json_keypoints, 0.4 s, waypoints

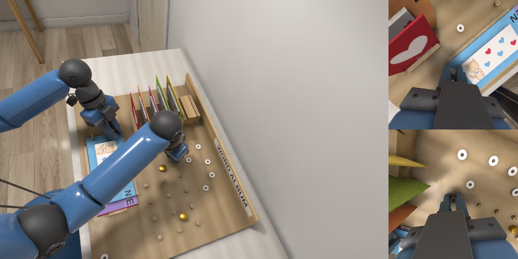R 591 32 24, 18 10 -98, 50 -87 0, 17. L 431 154 38, 26 -31 -91, -76 -65 0, 16. Base. Camera 444 -284 692, 30 49 -82, 93 -34 14
{"right": {"points": [569.1, 19.3, 141.0, 581.6, 47.7, 23.7, 599.9, 16.0, 23.6]}, "left": {"points": [399.1, 190.9, 147.8, 416.8, 142.1, 38.1, 444.2, 165.2, 38.1]}, "base": [0.0, 0.0, 0.000]}

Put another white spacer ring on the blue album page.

{"right": {"points": [569.1, 19.3, 140.9, 585.7, 40.5, 23.5, 595.7, 23.2, 23.5]}, "left": {"points": [399.2, 190.9, 147.6, 411.2, 137.3, 37.9, 450.0, 170.1, 37.9]}, "base": [0.1, -0.1, 0.000]}
